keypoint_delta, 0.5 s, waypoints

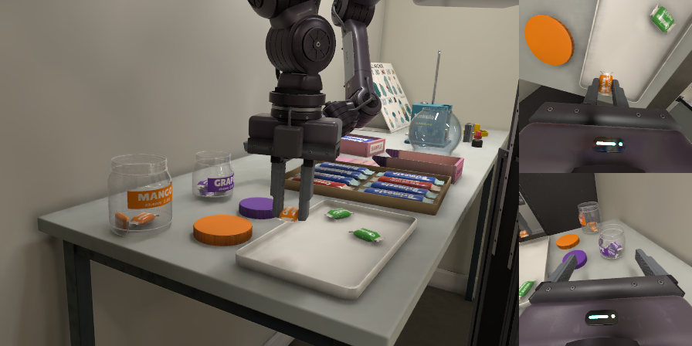R 21 180 900, -78 25 -58, -60 0 80, 110. L 48 190 567, 0 100 0, 95 0 -30, 23. Base. Camera 265, 1 24 97, 100 -3 0

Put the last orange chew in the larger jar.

R499500500501501501501501501 L379437557499501517504501485 B500500500
